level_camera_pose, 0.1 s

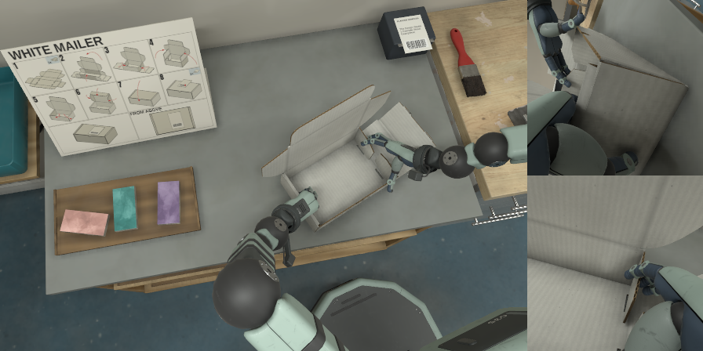R 272 947 328, -51 82 -28, -35 10 93, 81, tips 14 -29 92, 21 105 93, 0 112 90, -11 108 90. L 88 976 240, -8 93 35, -86 11 -49, 14, tips 12 -29 103, 17 -55 105, 3 -55 105, -11 -54 102. Base. Camera 1006, -1 95 31, 100 1 0
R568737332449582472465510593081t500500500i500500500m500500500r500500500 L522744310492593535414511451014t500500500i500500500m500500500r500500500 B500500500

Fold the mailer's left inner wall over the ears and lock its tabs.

R568737332450582472465511593081t498503502i497500500m503496503 L522745310492593535414511451000t503482493i500515495m500509497r500503499
